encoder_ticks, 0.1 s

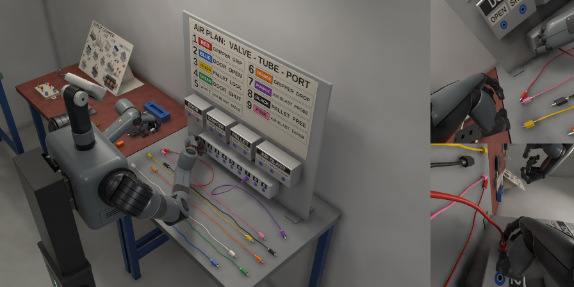R joints 37 -3 -54 52 -40 -11 12, 646 205 83, 84 7 -53, 5 98 20, 3, tips 16 32 107, 25 58 109, 6 45 63, -14 43 56. L joints -7 20 8 121 16 -78 13, 486 394 114, 1 -1 -100, -98 -21 -1, 9, tips 17 -29 108, 25 -64 109, 6 -44 75, -13 -40 67. Torso joints 762. Base. Camera -334 -1164 1485, 47 61 -63, 79 -61 0
2472,2008,1434,2635,1597,1924,2183,3,16,32,107,25,58,109,6,45,63,-14,43,56,1964,2280,2142,3422,2225,1161,2196,9,17,-29,108,25,-64,109,6,-44,75,-13,-40,67,762,0,0,2048

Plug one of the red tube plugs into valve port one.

2468,2023,1416,2662,1611,1908,2185,7,16,29,107,25,60,109,6,45,63,-14,43,56,1963,2280,2143,3424,2225,1160,2196,9,17,-28,107,26,-64,109,6,-44,74,-13,-40,66,762,0,0,2048
